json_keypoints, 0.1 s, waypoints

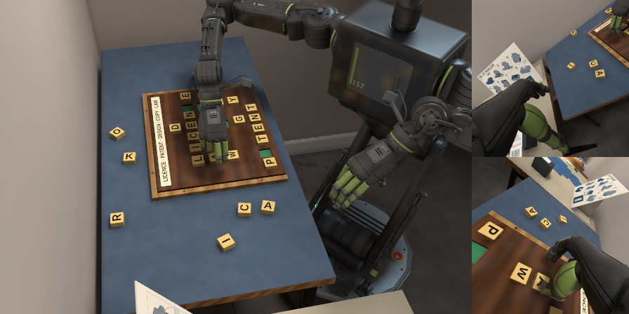R 406 -273 65, 0 0 -100, 66 75 0, 44, tips 15 17 124, 24 76 126, 7 76 125, -10 41 61, -22 41 55. L 403 141 221, 1 0 -100, -87 50 -1, 96, tips 15 12 123, 21 -106 124, 4 -106 125, -13 -107 122, -28 -104 102. Base. Camera 1100 395 1016, -53 -46 -71, -66 75 0
{"right": {"points": [405.6, -272.9, 184.9, 384.8, -296.6, 64.8, 426.6, -248.7, 64.9], "thumb": [14.8, 17.2, 124.2], "index": [24.0, 76.1, 125.7], "middle": [6.5, 75.6, 125.2], "ring": [-9.9, 41.0, 60.5], "little": [-22.3, 40.6, 54.9]}, "left": {"points": [401.4, 140.7, 340.8, 352.4, 169.5, 220.2, 453.1, 111.9, 221.3], "thumb": [15.1, 12.0, 123.1], "index": [21.1, -105.7, 124.2], "middle": [4.0, -106.2, 125.3], "ring": [-12.5, -106.9, 121.6], "little": [-28.1, -104.4, 102.2]}, "base": [0.0, 0.0, 0.000]}

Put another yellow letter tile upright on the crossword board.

{"right": {"points": [417.7, -169.0, 190.3, 392.6, -189.6, 70.3, 442.5, -148.2, 70.3], "thumb": [14.8, 17.6, 124.2], "index": [24.0, 76.8, 125.7], "middle": [6.6, 75.5, 125.3], "ring": [-9.9, 41.8, 64.4], "little": [-21.0, 39.0, 59.1]}, "left": {"points": [401.2, 140.9, 340.7, 352.3, 169.0, 219.9, 453.6, 112.4, 221.5]}, "base": [0.2, 0.4, 0.000]}
